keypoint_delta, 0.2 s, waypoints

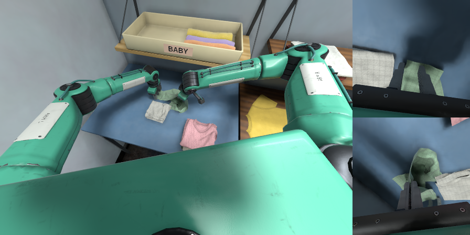R 51 552 466, -6 92 40, -59 29 -75, 2. L -143 662 563, 2 100 6, 26 -6 96, 28. Base. Camera 686, 0 87 50, 100 0 0

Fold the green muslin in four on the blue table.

R500500500502499503497501496 L501506502497502493497499493 B500500500
